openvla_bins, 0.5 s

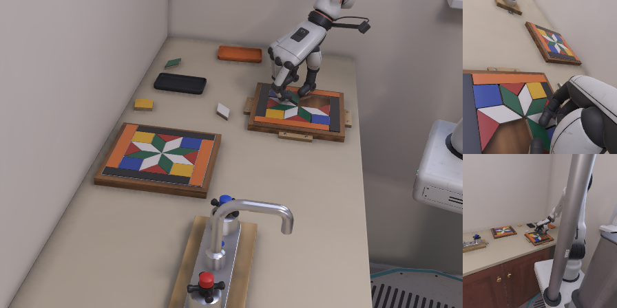R 158 -142 1629, -5 84 54, -81 28 -52, 12, tips 25 43 155, 25 88 157, 9 64 89, -14 61 80, -31 59 73. Base. Camera 768, 7 -84 -54

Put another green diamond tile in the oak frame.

128 128 129 128 128 128 30 128 122 130 128 135 129 128 127 133 128 125 132 128 126 130 128 128 128
